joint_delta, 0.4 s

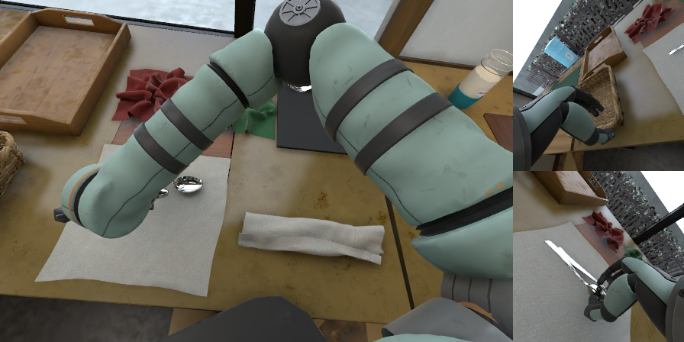R joints 109 21 -100 106 96 -109 172, 455 33 33, -1 -1 -100, 92 -39 0, 14, tips 13 20 92, 14 55 92, 5 37 53. L joints 25 129 -27 140 70 -36 84, 419 350 142, 0 0 -100, -100 -1 0, 34, tips 13 -16 104, 18 -63 105, 3 -62 105. Torso joints 153. Base. Head -23 46. Camera 192 -29 498, 44 -27 -85, -38 -92 10

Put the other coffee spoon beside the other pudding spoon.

R482491490490476508502486t499504498i501493497m500500500 L500500500500500500500499t500499500i500501500m500500500 B500500500 E500500
